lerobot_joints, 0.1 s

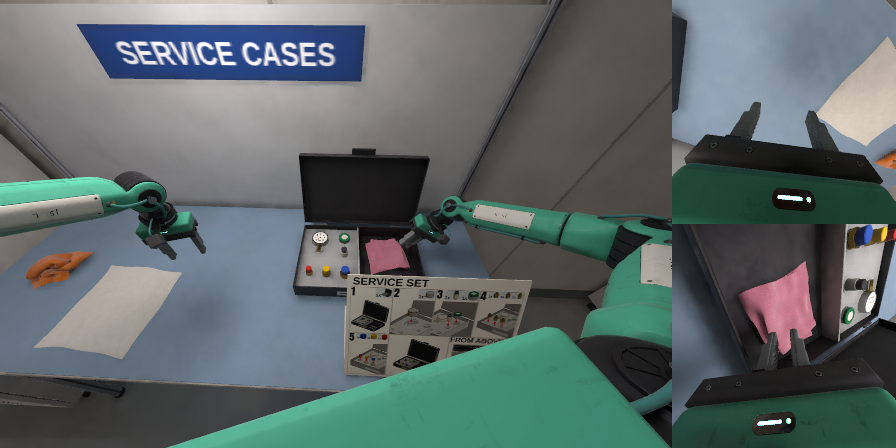R joints 62 68 -88 88 -63 49 -163, 574 -397 83, 16 55 -82, 23 79 57, 18. L joints 109 46 -125 100 -80 67 -130, 600 283 223, 1 0 -100, -3 100 0, 65. Torso joints 779. Base. Head -14 46. Camera 134 -21 722, 67 -17 -72, -25 -97 0
{"right_j1.pos": 62.2, "right_j2.pos": 68.2, "right_j3.pos": -88.2, "right_j4.pos": 87.6, "right_j5.pos": -63.0, "right_j6.pos": 49.1, "right_j7.pos": -163.3, "right_grip.pos": 16, "left_j1.pos": 109.1, "left_j2.pos": 45.5, "left_j3.pos": -125.4, "left_j4.pos": 99.6, "left_j5.pos": -80.1, "left_j6.pos": 66.7, "left_j7.pos": -130.3, "left_grip.pos": 59, "t1.pos": 779.4, "forward.pos": 0.0, "left.pos": 0.0, "turn_left.pos": 0.0, "pan.pos": -14.4, "tilt.pos": 45.8}

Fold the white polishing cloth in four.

{"right_j1.pos": 65.1, "right_j2.pos": 69.0, "right_j3.pos": -89.0, "right_j4.pos": 90.2, "right_j5.pos": -67.7, "right_j6.pos": 51.0, "right_j7.pos": -157.7, "right_grip.pos": 22, "left_j1.pos": 109.1, "left_j2.pos": 45.5, "left_j3.pos": -125.4, "left_j4.pos": 99.6, "left_j5.pos": -80.1, "left_j6.pos": 66.7, "left_j7.pos": -130.3, "left_grip.pos": 59, "t1.pos": 779.4, "forward.pos": 0.0, "left.pos": 0.0, "turn_left.pos": 0.0, "pan.pos": -14.4, "tilt.pos": 45.8}
